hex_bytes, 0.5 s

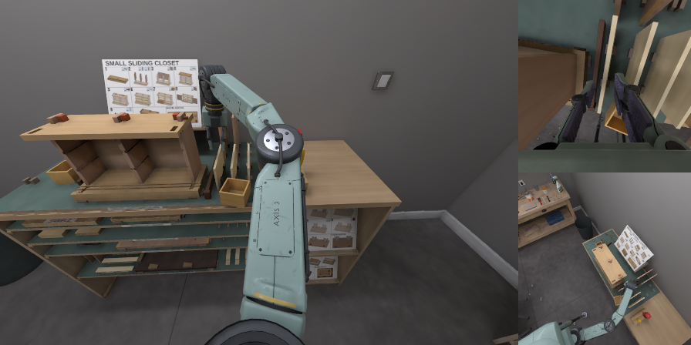R -170 333 622, -11 99 5, 98 9 20, 32. Base. Camera 509, 0 60 80, 100 0 0

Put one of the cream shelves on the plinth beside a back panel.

8717E28D76FD73B9AABB4800800800
